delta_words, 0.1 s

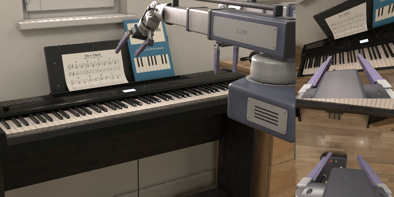R 306 415 1836, 0 100 0, 86 0 51, 80. L -82 348 1879, -50 72 48, 83 25 49, 80. Camera 1327, 0 28 96, 100 0 0

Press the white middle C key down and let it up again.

R down 28 L left 1 down 28
